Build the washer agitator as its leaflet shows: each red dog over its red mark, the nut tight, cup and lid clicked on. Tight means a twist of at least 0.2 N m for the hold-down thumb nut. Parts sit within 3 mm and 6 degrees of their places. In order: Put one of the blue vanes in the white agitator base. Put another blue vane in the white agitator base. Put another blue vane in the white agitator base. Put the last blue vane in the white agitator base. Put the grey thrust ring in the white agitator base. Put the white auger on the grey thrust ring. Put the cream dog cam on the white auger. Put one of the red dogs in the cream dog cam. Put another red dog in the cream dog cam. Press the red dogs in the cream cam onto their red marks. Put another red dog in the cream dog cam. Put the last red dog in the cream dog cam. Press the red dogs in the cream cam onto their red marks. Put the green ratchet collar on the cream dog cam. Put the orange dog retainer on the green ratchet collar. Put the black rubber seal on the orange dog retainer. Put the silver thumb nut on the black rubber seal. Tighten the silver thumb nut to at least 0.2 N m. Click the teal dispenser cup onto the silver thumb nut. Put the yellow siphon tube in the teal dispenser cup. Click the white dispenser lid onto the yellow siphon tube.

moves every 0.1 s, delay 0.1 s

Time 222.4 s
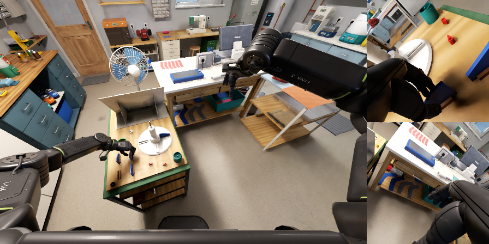C548 R546572358500600500500500600081t513490603i518589604m503589605r489590602l476588586e606543289 L417676338500600500406500467014t513474605i520447606m506447605r491466555l482467550e393584277 E500549

Lt500495500i500506500m500505500
Lt500494499i500506499m500505500
Lt500494499i500507499m500505500
Lt500499500i500501500m500505500
Lt500495498i499503499m500502499
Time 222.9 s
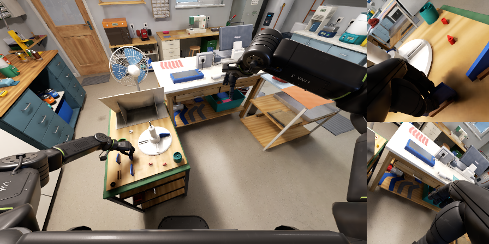C548 R546572358500600500500500600081t513490603i518589604m503589605r489590602l476588586e606543289 L417676338500600500406500467003t513470605i521454606m506454606r491466555l482467550e393584277 E500549

Lt501487495i498505497m499503497r500500498l500500498
Lt502480492i498508496m499506496
Li498509496m499507496r500500498l501500498
Lt502483493r500500498l501500498
Lr500500498
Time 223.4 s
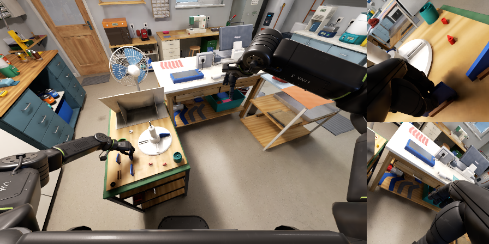C548 R546572358500600500500500600081t513490603i518589604m503589605r489590602l476588586e606543289 L417676338500600500406500467001t513467604i520454605m505453605r491466552l483467547e393584277 E500549

Lr500500498l500500498
Lr500500498l500500498
hold
Lr500500498l500499498e502508496
Le502513491
Le503518488
Lr500499498l500499499e504519488
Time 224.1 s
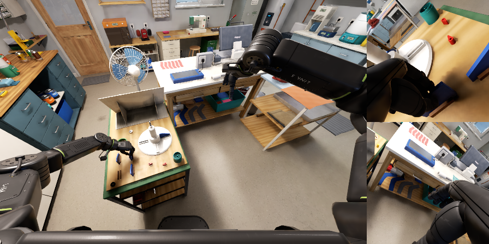C548 R546572358500600500500500600081t513490603i518589604m503589605r489590602l476588586e606543289 L417676338500600500406500467001t513467604i520454605m505453605r492466549l482466544e393587275 E500549

Le505520488
Le507521488
Le508521488
L500495498500498501500e505517488
L500487498500496501500e498508487
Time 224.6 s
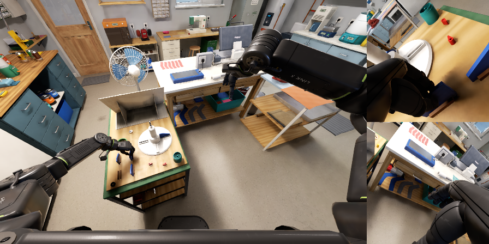C548 R546572358500600500500500600081t513490603i518589604m503589605r489590602l476588586e606543289 L417676338500600500406500467001t513467604i520454605m505453605r492465547l482465543e395595269 E500549

L500479498500492501500e489498486
L499476499500487500500
L500477499500482500500
L501479500500479500500
L503483502500477499500
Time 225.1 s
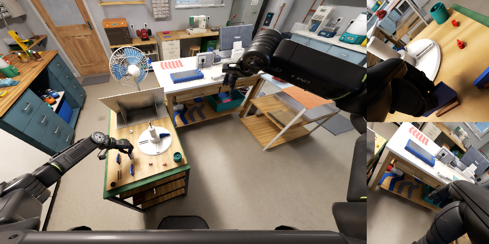C548 R546572358500600500500500600081t513490603i518589604m503589605r489590602l476588586e607543290 L417669338499600500412499452001t513467604i520454605m505453605r492465547l482465543e389592263 E500549

L506487506500477499500
L509492510501476499500
L511496513501477500500
L512498515501477500500
L513498516500477500500
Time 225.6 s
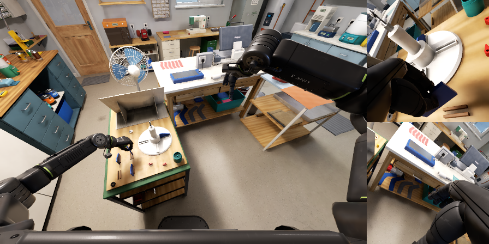C548 R546572358500600500500500600081t513490603i518589604m503589605r489590602l476588586e606543290 L419665342499600499432499426001t513467604i520454605m505453605r492465547l482465543e387590261 E500549

L513498516501476499500
L513498515501476499500
L513499515501476500500
L512499516501476500500
L512499516501476500500
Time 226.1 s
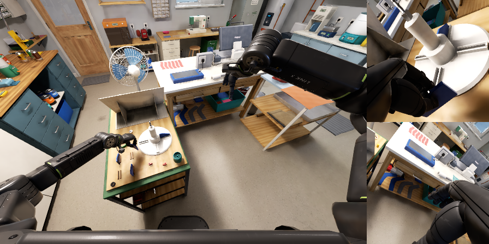C548 R546572358500600500500500600081t513490603i518589604m503589605r489590602l476588586e606543290 L424665349500600499460499409001t513467604i521454605m505453605r492465547l482465543e390593264 E500549

L512499516501476500500
L512499516501476500500
L512499516501476500500
L512500515500476500500e524517512
L512501515500476500500e526516514
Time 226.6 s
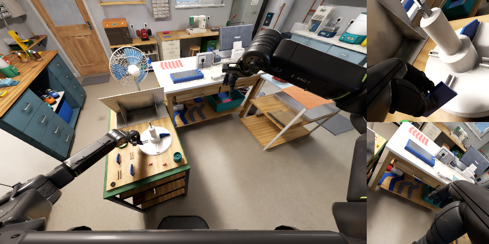C548 R546572358500600500500500600081t513490603i518589604m503589605r489590602l476588586e606543290 L429665356500600500495500400001t513467604i521454605m505453605r492465547l482465543e398601266 E500549

L512501515500476501500e528515515
L512502515500476501500e530515516
L512504514500478501500
L510509512500481500500i497510496m500508496r500499499
L507511508501487500500
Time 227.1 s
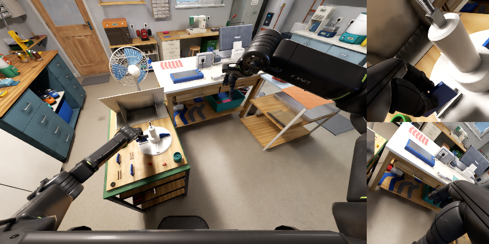C548 R546572358500600500500500600081t513490603i518589604m503589605r489590602l476588586e606543289 L433666362500600500524499403001t513467604i520454605m505453605r492465547l482465543e409606272 E500549

L504508504501492500500
hold
hold
hold
hold
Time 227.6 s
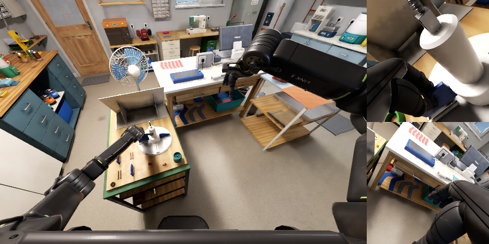C548 R546572358500600500500500600081t513490603i518589604m503589605r489590602l476588586e606543289 L434669364500600500533500406001t513467604i519454605m506454605r492464547l482465543e412608273 E500549

L500502499500499500500
L500504498501498500500
L500508498
L500511498
L500511499
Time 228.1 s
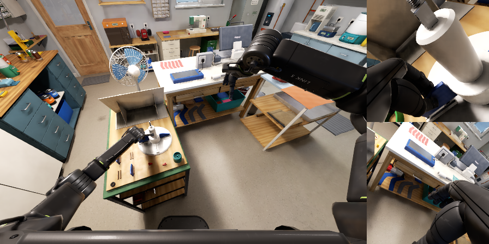C548 R546572358500600500500500600081t513490603i518589604m503589605r489590602l476588586e606543289 L434672364500600501534501406001t513467604i519454605m506454605r492464547l482465543e413609273 E500549

L500509499
hold
hold
hold
hold
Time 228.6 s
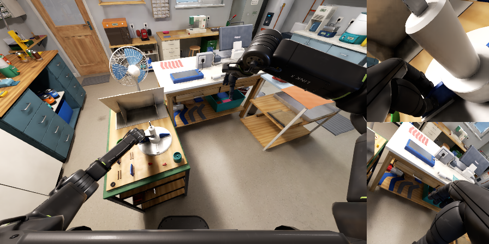C548 R546572358500600500500500600081t513490603i518589604m503589605r489590602l476588586e606543289 L434674364500600501534501406001t513467604i519454605m506454605r492464547l482465543e414609273 E500549

L500501499t501492497i499505498m499504498
Lt500501500i500501500m500501500
Li500499500m500499500
Lt500501500i500498500m500498500
Lt500501500i500497500m500497500
Lt500502500i500497500m500497500
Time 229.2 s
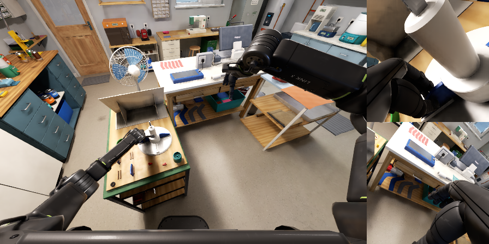C548 R546572358500600500500500600081t513490603i518589604m503589605r489590602l476588586e606543289 L434674364500600501534501406005t513470604i520452605m506452605r492464547l482465543e415609273 E500549

Lt500508500i500492500m500492500r500501503l500500502
Lt500508500i500492500m500492500l500501503
Lr500501506l501502505
Lt500503500r500500504
Lm499499500r500500502l500500502
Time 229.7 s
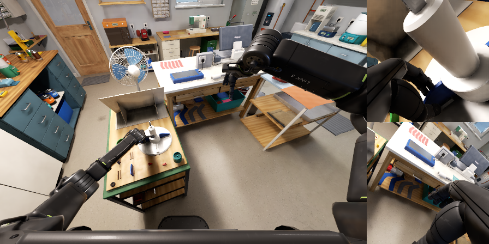C548 R546572358500600500500500600081t513490603i518589604m503589605r489590602l476588586e606543289 L434674364500600501534501406022t512478604i520443605m506443605r492466552l482467547e415609273 E500549

Lt500501500r500500502l500500501
Ll500500502
hold
L500496499r500500501
L500491499
L498484498500499500500r500501501
L497478496500496500500
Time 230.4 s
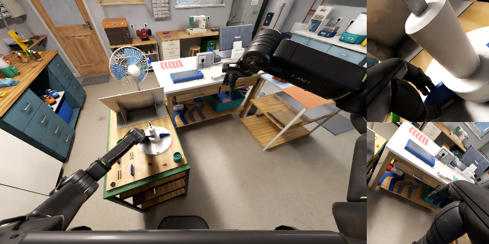C548 R546572358500600500500500600081t513490603i518589604m503589605r489590602l476588586e606543289 L434672364500600501535501406024t512479604i520443605m505442605r492466555l482467550e414609273 E500549

L493479492500491500500
L489484488500486500500
L484491485500481500500
L482495483500478500500
L482497483500477500500
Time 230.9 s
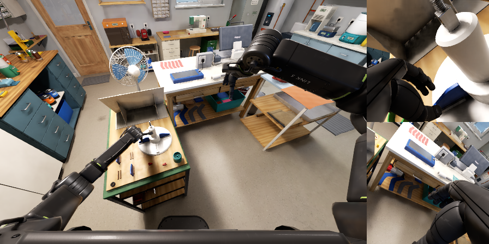C548 R546572358500600500500500600081t513490603i518589604m503589605r489590602l476588586e606543289 L430666360500600501549501413024t512479604i520443605m505442605r492466555l482467550e411609270 E500549

L482498482500477500500e500503495
L482498482500476500500
L481498482499476501500
L488496486500479500500e490489508
L489497487500481500500e472463525
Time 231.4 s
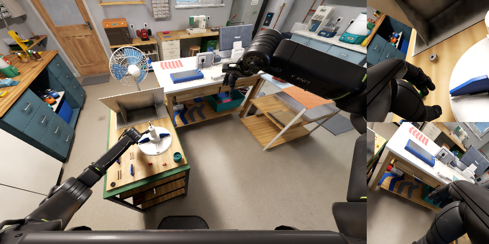C548 R546572358500600500500500600081t513490603i518589604m503589605r489590602l476588586e606543290 L423666353500600501577501436024t512479604i520443605m505442605r492466555l482467550e410610268 E500549

L487498487500482500500e464444536
L480500483498480500500e468438538
L475500480498478500500e478442534
L474498479498476500500e487449530
L476497480498475500500e493457524
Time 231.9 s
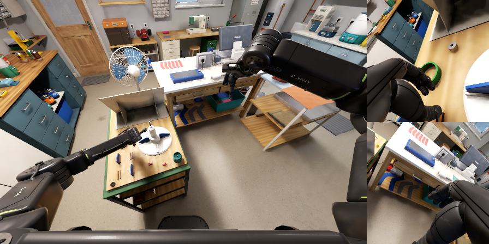C548 R546572358500600500500500600081t513490603i518589604m503589605r489590602l476588586e606543289 L418666348500600502590501456024t512479604i520443605m505442605r492466555l482467550e399589280 E500549

L477496480499475500500e498465522
L479497481499476500500e500470518
L479497482499476500500e501474515
L480497482499476500500e501480511
L480497482499476500500e501483509
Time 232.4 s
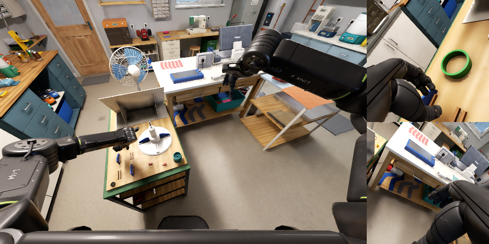C548 R546572358500600500500500600081t513490603i518589604m503589605r489590602l476588586e606543289 L410665341500600501599500488024t512479604i520443605m505442605r492466555l482467550e398577287 E500549

L481497482499476500500e501486507
L481497483499476500500e501488506
L482497483499476500500e501490505
L484503485499480500500e503495505
L487510488500484500500e505501504
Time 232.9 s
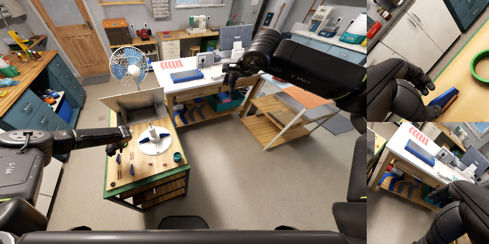C548 R546572358500600500500500600081t513490603i518589604m503589605r489590602l476588586e606543289 L402664334500600500598500521024t512479604i520443605m505442605r492466555l482467550e397572288 E500549

L492511492500490500500
hold
L499503497
hold
hold
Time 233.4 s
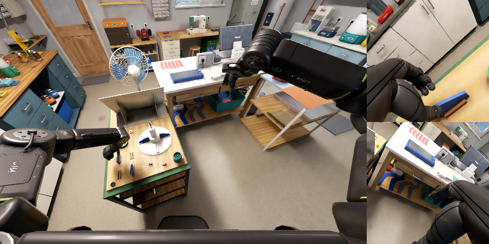C548 R546572358500600500500500600081t513490603i518589604m503589605r489590602l476588586e606543289 L399667331500600500595500532024t512479604i520443605m505442605r492466555l482467550e398573289 E500549

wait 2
L501502500500499500500
L501506500
L501512500
L500517499
L500520499
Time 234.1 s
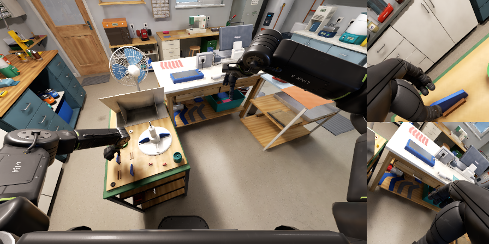C548 R546572358500600500500500600081t513490603i518589604m503589605r489590602l476588586e606543289 L399670332500600500594500533024t512479604i520443605m505442605r492466555l482467550e400575290 E500549

L501520499
L500514499
L501508499500500500500
hold
L500500498
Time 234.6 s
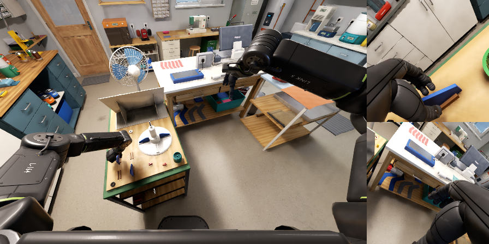C548 R546572358500600500500500600081t513490603i518589604m503589605r489590602l476588586e606543289 L399676332500600500594500533024t512479604i520443605m505442605r492466555l482467550e403579290 E500549

hold
hold
L500499499t500495500i500505500m500504500
hold
Lt500495500i500505500m500504500
Lt500496500i500506500m500504500
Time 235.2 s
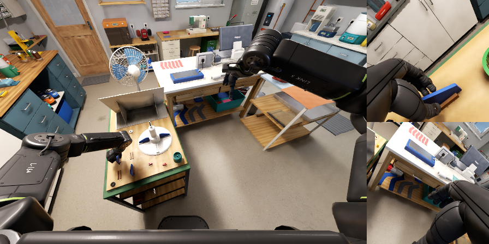C548 R546572358500600500500500600081t513490603i518589604m503589605r489590602l476588586e606543289 L399677332500600500594500533015t513474604i520447605m505446605r492466555l482467550e403579290 E500549

Lt500496500i500505500m500504500
Lt500496500i500506500m500504500
Lt500496500i500506500m500504500
Lt500496500i500506499m500504500
Lt500501500i500501499m500505500
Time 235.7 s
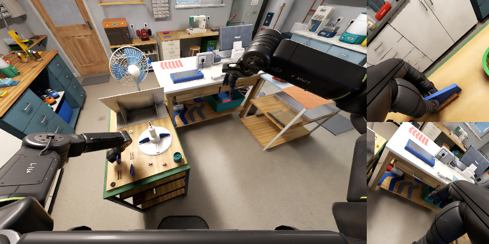C548 R546572358500600500500500600081t513490603i518589604m503589605r489590602l476588586e606543289 L399676332500600500594500533004t513470605i520454606m505452605r492466555l482467550e403579290 E500549

Lt500500499m500505500
Lm500505500
Lt501491498i499505499m500501499
Lt501483495i498508498m500503497r500500498l500500498
Lt502479492i498510496m500506495l501500498
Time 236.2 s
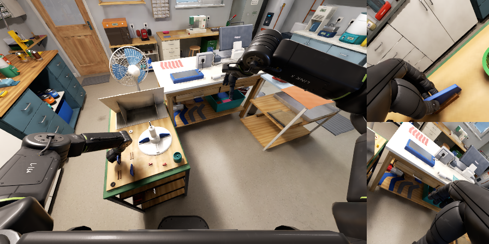C548 R546572358500600500500500600081t513490603i518589604m503589605r489590602l476588586e606543289 L399677332500600500594500533001t513469604i520455606m505454605r492466554l482467549e403579290 E500549

Lt502481493m499508496r500500497
Lm499508496l501500498
L501498499i497510496r500500498
L502489498500502500500r500500498l500500498
L504479497500506500500
L507472496500512500500i497511495r500500498l500500498
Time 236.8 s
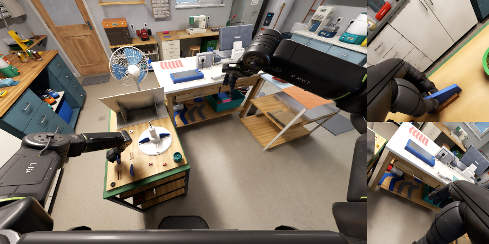C548 R546572358500600500500500600081t513490603i518589604m503589605r489590602l476588586e606543289 L400675331500600500595500532001t513468604i521455606m505455605r492467551l483467546e401577290 E500549

L511470494500517500500e484475496
L513470493500521500500r500500498l500499498
L515470493500523500500
L515471493500524500500
L515471493500524500500r500499499l500499499
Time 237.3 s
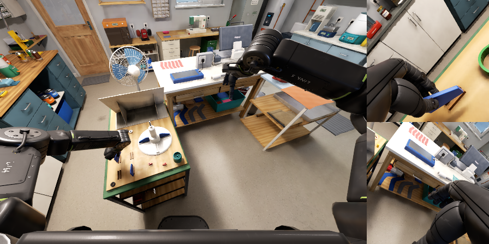C548 R546572358500600500500500600081t513490603i518589604m503589605r489590602l476588586e606543289 L405662329500600500600500503001t512469605i521456605m505454605r492467549l482466544e394567287 E500549

L515471493500524500500
L515471493500524500500
L515471492500524500500e487480489
L515471492500525500500t503482493r499499499
L515471492499525500500
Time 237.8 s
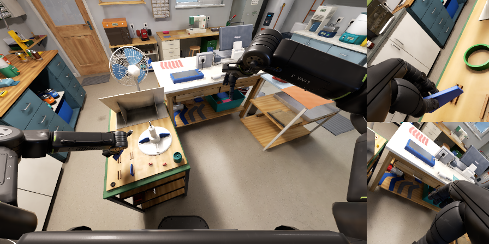C548 R546572358500600500500500600081t513490603i518589604m503589605r489590602l476588586e606543289 L410651327499600500596501473001t512469605i521456605m505454605r492466548l482465543e388560282 E500549

L515471493499524500500
L515471493500524500500
L515471493500524500500
L515471492500524500500
L515471492500524500500e488487482
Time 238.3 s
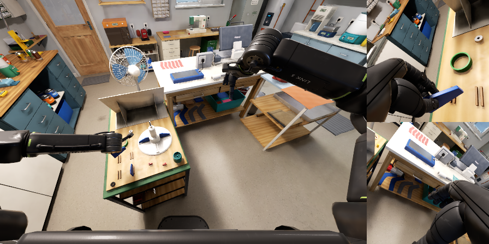C548 R546572358500600500500500600081t513490603i518589604m503589605r489590602l476588586e606543289 L416640325499600500581501442001t512469605i521456605m505454605r491465547l482465543e383554275 E500549

L515471493500525500500e489488479
L516472494500525499500e489488479
L518477496500525499500e492494483
L521483500500524500500e494499490
L525489504500524500500
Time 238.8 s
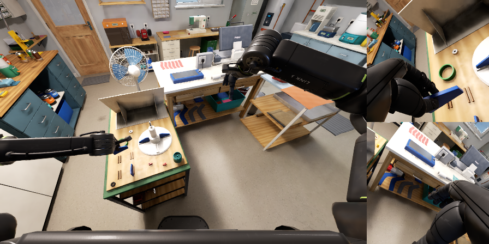C548 R546572358500600500500500600081t513490603i518589604m503589605r489590602l476588586e606543290 L423629323500600500557500418001t512469605i521456605m505454605r491465547l482465543e379551267 E500549

L528494508500524500500t504482493i496511496r500499500
L530497510500525500500e504504509
L531499510500525500500e504505511
L531499510500524499500e505506511
Re499500501 L531499510500524499500e506506511
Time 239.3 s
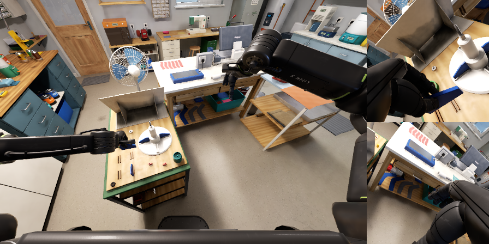C548 R546572358500600500500500600081t513490603i518589604m503589605r489590602l476588586e606543290 L434627327499600500525500403001t513469605i521456606m505455605r491464547l482465543e380552270 E500549

L529501511501524499500
L527504512501525499500
L522510513501525499500
L516517513500524499500
L512522514500524500500
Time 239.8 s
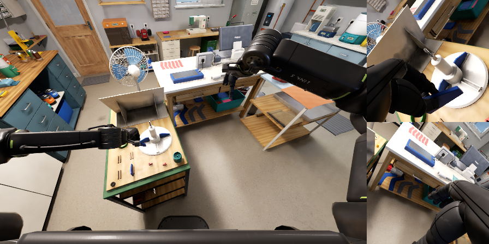C548 R546572358500600500500500600081t513490603i518589604m503589605r489590602l476588586e606543290 L445630332500600500488500401001t513469605i521456606m505455605r491464547l482465543e383553275 E500549

L509525515500524500500
L508526515501524499500e513498519
L507527515500524499500e516497522
L507527515500524500500e519498524
L507527515500525500500t504482493i496512494e523499527
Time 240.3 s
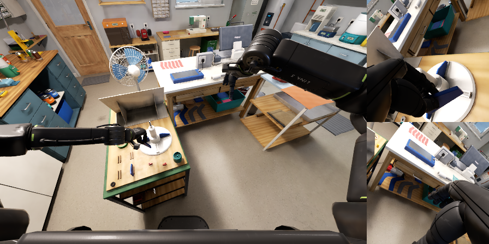C548 R546572358500600500500500600081t513490603i518589604m503589605r489590602l476588586e606543290 L449640338500600500458500409001t513469605i521456606m505455605r491464547l482465543e388553282 E500549

L507527515501525500500e527496530
L507526515501524499500e533495533
L507524515501522500500
L507521515501520499500
L507521514501521500500e537503527
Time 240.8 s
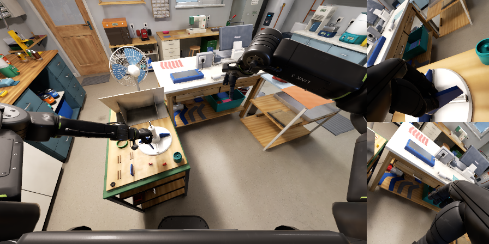C548 R546572358500600500500500600081t513490603i518589604m503589605r489590602l476588586e606543289 L451651345500600500431500428001t513469605i520456605m505455605r491464547l482465543e400552294 E500549

Re499500501 L506523514500522500500e531516521
L507525513500524501500
L506527513499524501500
L506528512500522501500e525537509
L505530510500519500500e524541505
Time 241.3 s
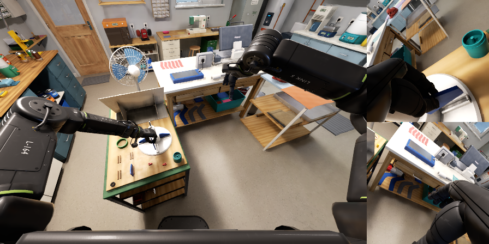C548 R546572358500600500500500600081t513490603i518589604m503589605r489590602l476588586e606543289 L454661351500600500411500454001t513469605i520456605m505455605r491464547l482465543e412561301 E500549

L503526506500513500500e518537501
Le511525500
L501507500501503500500
hold
hold
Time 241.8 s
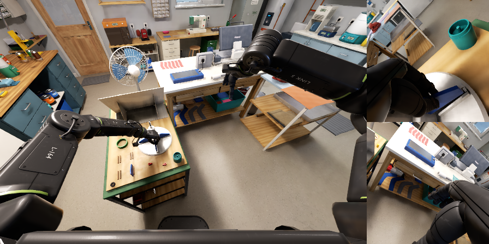C548 R546572357500600500500500600081t513490603i518589604m503589605r489590602l476588586e606543289 L455669353501600500406500467001t513469605i520456605m505455605r491464547l482465543e416570301 E500549

hold
hold
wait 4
L500499499499498501500
L500500499499496501500
L501500499499494502500
